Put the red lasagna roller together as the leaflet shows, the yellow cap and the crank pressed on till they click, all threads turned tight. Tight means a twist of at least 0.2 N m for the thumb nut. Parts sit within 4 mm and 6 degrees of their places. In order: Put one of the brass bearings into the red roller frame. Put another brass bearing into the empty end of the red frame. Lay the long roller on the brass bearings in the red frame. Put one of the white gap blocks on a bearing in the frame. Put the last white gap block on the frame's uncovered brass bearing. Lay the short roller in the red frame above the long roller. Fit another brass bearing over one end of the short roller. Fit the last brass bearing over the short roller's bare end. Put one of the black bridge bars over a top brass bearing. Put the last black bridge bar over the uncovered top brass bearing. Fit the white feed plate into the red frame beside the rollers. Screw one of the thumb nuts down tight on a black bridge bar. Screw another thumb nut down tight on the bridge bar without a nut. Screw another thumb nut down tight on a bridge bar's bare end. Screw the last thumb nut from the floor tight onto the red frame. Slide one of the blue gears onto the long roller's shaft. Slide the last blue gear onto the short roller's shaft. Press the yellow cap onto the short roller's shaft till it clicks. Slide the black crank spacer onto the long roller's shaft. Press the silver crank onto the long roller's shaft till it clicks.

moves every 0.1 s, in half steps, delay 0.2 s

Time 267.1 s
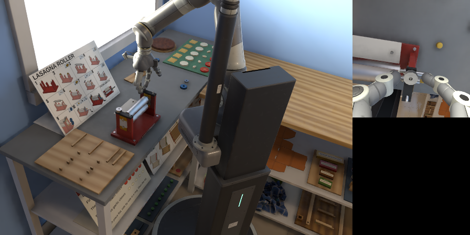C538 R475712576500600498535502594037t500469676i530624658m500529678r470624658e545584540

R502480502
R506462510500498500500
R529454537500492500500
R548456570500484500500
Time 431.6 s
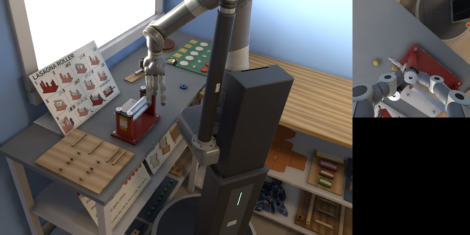C538 R487711570500600502491502400023t500474676i530625657m500520678r470621660e555581531

R500500502500594500500t500506499i500496504m500493497r500501499
R498500502500594500500t500509497i500493506m500488495r500497503
R498500502500594500500i500493506m500486495r500493505
R500500502500594500500t500508498i500492506r500492506
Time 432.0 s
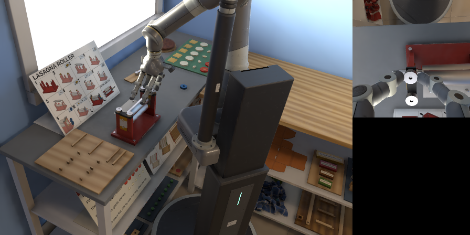C538 R487711570502600502433503426020t500476675i530622660m500519677r470619662e555581532

R500500502500596500500t500507498i500492506r500492506
R502500502500598500500i500492506r500492505
R502500502500598500500i500492505r500494504
R500500500500598500500i500492505
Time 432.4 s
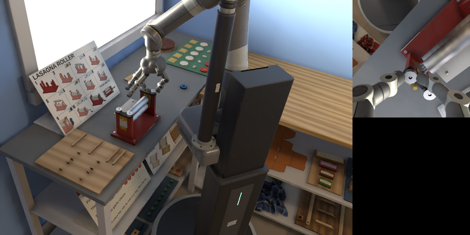C538 R486711570503600500400503491019t500477675i530612667m500519677r470610669e554581533

R502500500500598500500i500492505r500495503
R502500500502598500500i500492504r500496502
R502500500502596500500
R502500500500596502500i500496502r500497501
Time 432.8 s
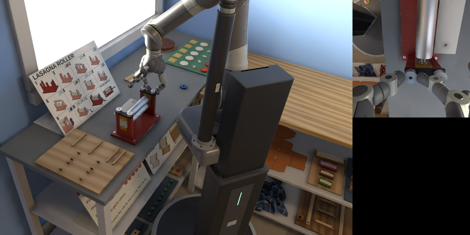C538 R486711570502600499428502570019t500477675i530601674m500519677r470603673e553581533

R502500500500598502500i500495502r500496502
R502500500500598500500
R502500500500598500500r500496502
R502500498500598500500
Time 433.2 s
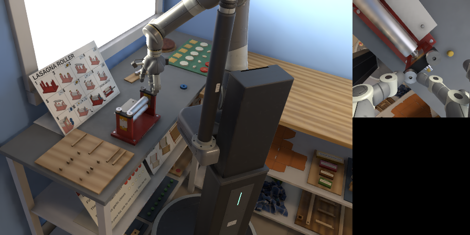C538 R487711570500600498496502600019t500477675i530595676m500519677r470599675e553581532

R502498498500596500500
R500500498500594500500r500498501
R500500498502592500500
R500498498502592500500
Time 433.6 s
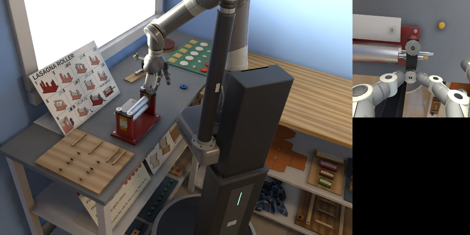C538 R487711570499600498565502576019t500477675i530595676m500519677r470597676e553581530

R500500498500594500500
R500500498500594500500
R500500498500588500500
R500500498500556500500
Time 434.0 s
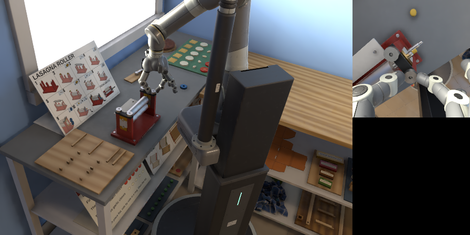C538 R487711570498600500597502523019t500477675i530595676m500519678r470596676e554581528

R500500500500520500500
hold
Rt500504499m500492498r500499500
Rt500502499m500495498
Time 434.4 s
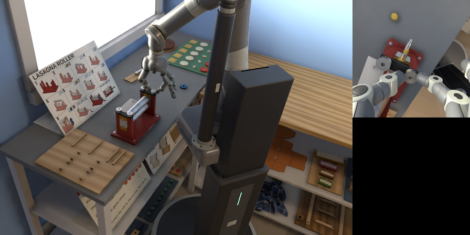C538 R487711570498600500600502497019t500477675i530595676m500519678r470595676e554580528

R500498500500490500500t500501500m500498500r500501500
R500498500500476500500t500499500m500501500r500501500
R500496500500448500500t500498500m500502500
R500494500500422500500t500497500m500503500
R500496502500412500500t500497500
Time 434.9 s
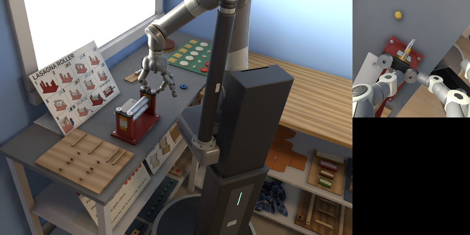C538 R487710570498600500596502527024t500474676i530595676m500522678r470596676e554580527

R500498502500408500500t500499500
R500500500500406500500i500514493m500503500r500514492
R500500500500406500500t500499500i500520489r500521487
R498500500500406500500i500522486r500520487
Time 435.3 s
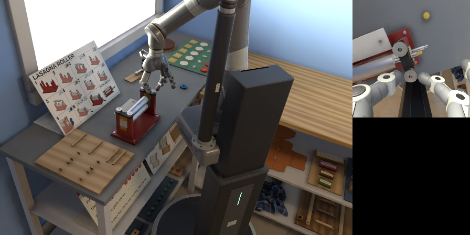C538 R487710570499600499562502578027t500473676i530598675m500524678r470599675e554581528

R498500502500404500500i500515489r500514490
R500500500500402500500i500510492r500509492
R500500500498402498500i500506495r500506495e503502515
R498498500500402498500i500504497r500503497
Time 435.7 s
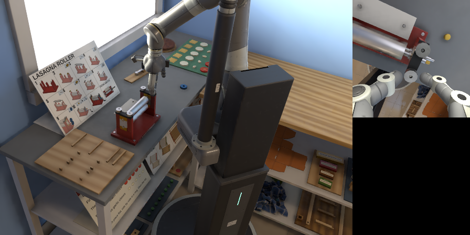C538 R487710570500600498492502600030t500472676i530620660m500525678r470622660e553581529

R500498502500402500500r500505496
R500500498500402500500i500501499r500503497
R500500498500402500500
R500500500498402500500
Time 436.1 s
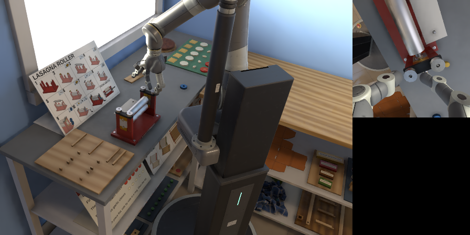C538 R487710570502600499425502567030t500472676i530625657m500526678r470624658e554581531

R500500500500402498500i500503497
R500500498500404500500
R500500498500404500500
R500500500500404500500
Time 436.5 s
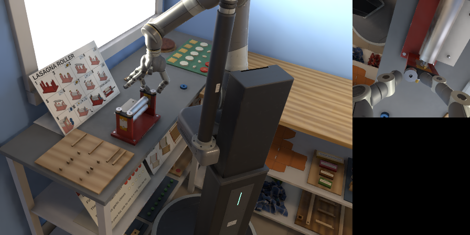C538 R486710570502600500401502488030t500472676i530622659m500526678r470625657e554581531

R500500500500406500500
R500500498500406500500
R502500498500406500500
R502500500500408500500
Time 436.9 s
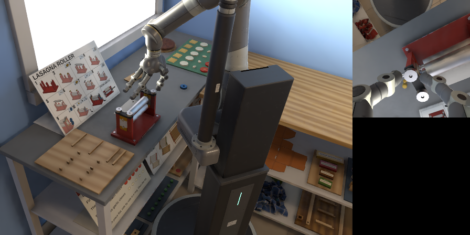C538 R486710570501600502429502430030t500472676i530622659m500526678r470625657e554581530

R502500500500410500500
R502500500500410498500
R500502500500408500500e503498505
R500506500500408500500
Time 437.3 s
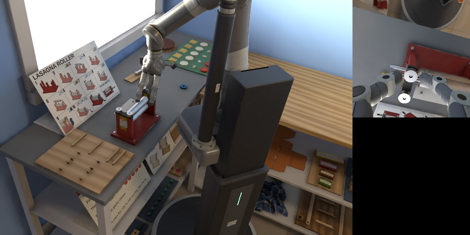C538 R487710570500600502501502400030t500472676i530622659m500526678r470625657e554581528

R502506500500432500500
R500502498500470500500
hold
hold
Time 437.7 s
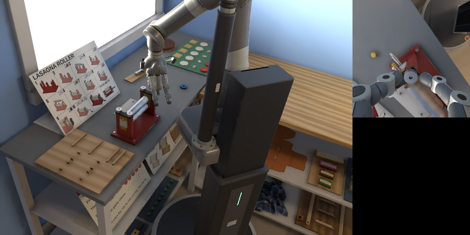C538 R487711570499600502541502409030t500472676i530622659m500526678r470625657e555581529

Ri500503498m500499500
R500500502500502500500t500505500m500494500
R500500502500506500500
R500500500500512500500m500494500
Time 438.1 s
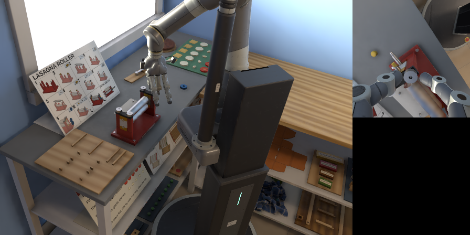C538 R487711570499600502540502408028t500473676i530624658m500524678r470625657e555581529

R500500500500520500500t500505500m500499499
R500500500500548500500t500502499i500499501m500494498r500499501
R500500500500576500500t500505498i500494505m500489496r500493506
R500500500500590500500t500508497i500493506m500485495
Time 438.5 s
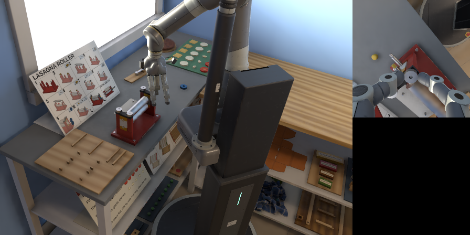C538 R487711570500600502519502402022t500476676i530624657m500522678r470625657e555581530

R500500500500592500500i500492506r500492506
R500500502500594500500t500508497i500492506r500492506
R500500502500594500500i500492506r500492506
R500500502500594500500i500492505r500492505
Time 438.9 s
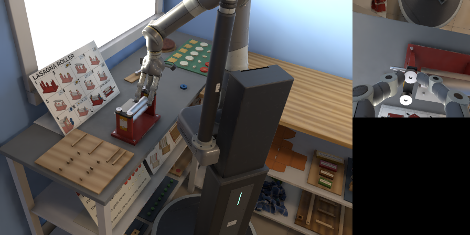C538 R487711570502600502443502418019t500477675i530614665m500519678r470614665e554581531

R500500502500596500500i500492505r500492505
R500500502500596500500i500492505r500492505
R500500500500596500500i500492505r500492505
R500500502500598500500i500492504r500492505
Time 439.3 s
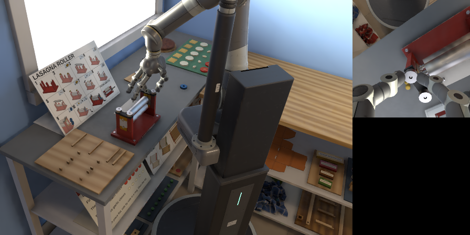C538 R486711570502600501405503469019t500477675i530606671m500519678r470606671e553581532

R500500502500598500500i500493503r500494503
R502500500502598500500i500494503
R502500500502598500500
R502500500500598502500r500497501
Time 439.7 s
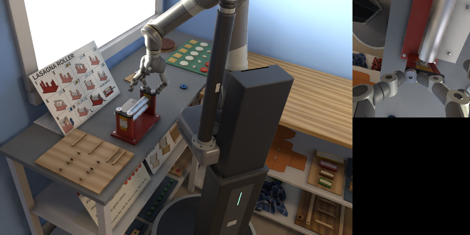C538 R487711570503600499410503543019t500477675i530597675m500519678r470597675e553581532

R502500500500598502500
R502498500500596500500
R500498500500596500500
R502500500500598500500
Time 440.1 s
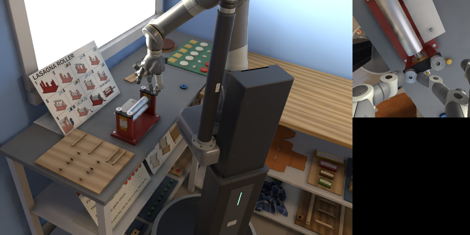C538 R487711570501600498473502596019t500477675i530595676m500519678r470595676e553581531

R502500500500598500500
R500500500500596500500
R500500500502594500500
R502498500502594500500
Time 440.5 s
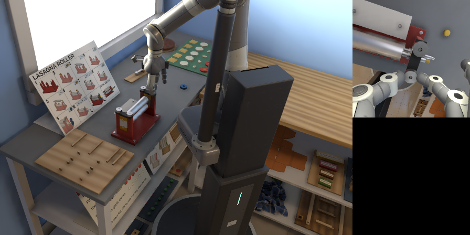C538 R487711570500600498539502592019t500477675i530595676m500519678r470595676e553581530

R502498500500594500500
R500500500500594500500
R500500498500594500500
R500500498502588500500
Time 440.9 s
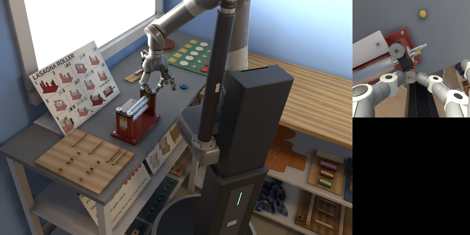C538 R487711570498600499594502534018t500477675i530595676m500519678r470595676e553581529

R500500500502556500500
R500498500500520500500
hold
hold
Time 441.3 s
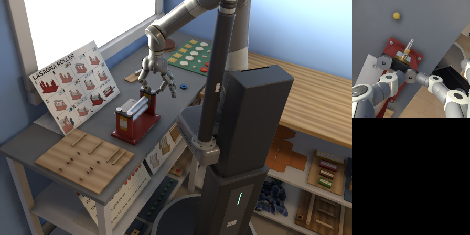C538 R487711570498600500600502500018t500477675i530595676m500519678r470595676e554580527

R500498500500480500500t500506498m500490496
R500498502500458500500t500502500m500496499
R500496502500434500500t500499500m500501500
R500492502500416500500t500498500m500502500
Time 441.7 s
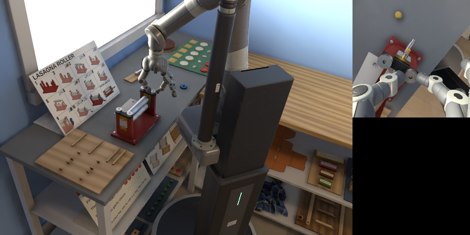C538 R487711570498600500599502516019t500477675i530595676m500519678r470595676e554580528

R500494500500408500500t500497500m500503500
R500500500500406500500t500496500m500503500
R500500500500404500500t500498500i500510495m500504500r500510495
R500500500500404500500t500498500i500517491r500517491
